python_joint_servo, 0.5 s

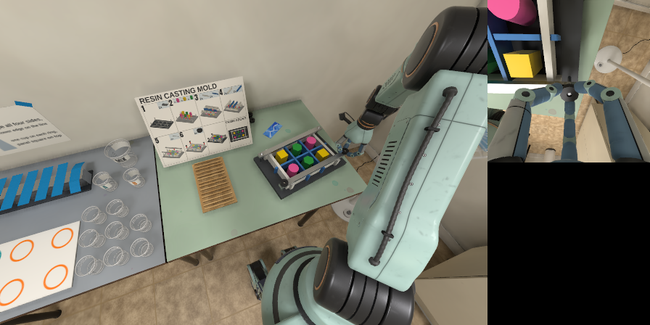R joints 46 35 100 9 40 58, 340 -368 887, -1 1 -100, -34 -94 -1, 23, tips 0 -19 146, 19 7 146, -15 11 146. Torso joints 278. Base. Camera 38 187 1515, 51 -18 -84, -33 -94 0
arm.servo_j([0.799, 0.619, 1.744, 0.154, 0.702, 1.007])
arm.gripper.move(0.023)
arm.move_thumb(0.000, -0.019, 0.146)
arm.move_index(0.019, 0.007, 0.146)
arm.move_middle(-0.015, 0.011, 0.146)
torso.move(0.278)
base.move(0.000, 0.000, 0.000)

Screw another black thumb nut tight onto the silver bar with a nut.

arm.servo_j([0.801, 0.620, 1.740, 0.156, 0.704, 1.383])
arm.gripper.move(0.007)
arm.move_thumb(0.000, -0.005, 0.140)
arm.move_index(-0.003, 0.005, 0.137)
arm.move_middle(-0.003, -0.004, 0.137)
